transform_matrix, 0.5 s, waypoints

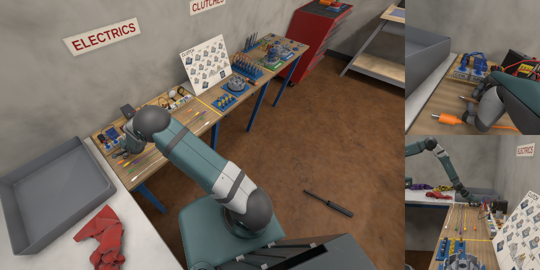R 558 445 847, -5 42 -91, 98 18 3, 7, tips 18 32 106, 18 63 107, 6 44 74. Base. Camera 9 151 1629, 56 -18 -81, -30 -95 0
matrix: -0.181 0.982 -0.049 0.558 0.888 0.185 0.421 0.445 0.423 0.033 -0.906 0.847; gripper: 0.007; thumb: 0.018 0.032 0.106; index: 0.018 0.063 0.107; middle: 0.006 0.044 0.074
base: 0.000 0.000 0.000

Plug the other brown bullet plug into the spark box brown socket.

matrix: -0.181 0.982 -0.049 0.558 0.888 0.185 0.421 0.445 0.422 0.033 -0.906 0.845; gripper: 0.000; thumb: 0.018 0.037 0.104; index: 0.019 0.055 0.105
